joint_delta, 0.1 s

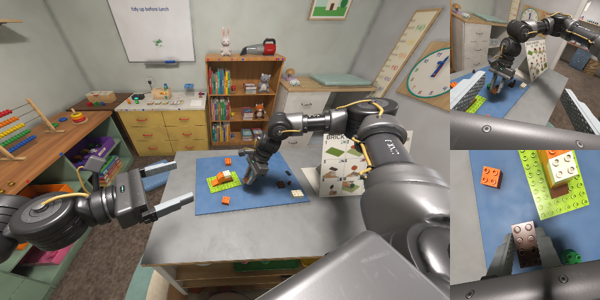R joints 97 53 -112 107 -57 8 -117, 500 -307 869, 5 31 -95, 99 -17 0, 31. L joints 61 36 -51 142 -39 -16 -83, 379 -21 1133, 14 -98 -13, -99 -15 7, 110. Torso joints 701. Base. Camera 128 -33 1412, 71 -30 -64, -39 -92 0

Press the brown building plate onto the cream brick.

R504415516421489540490489 L501500500500500501501500 B500500500
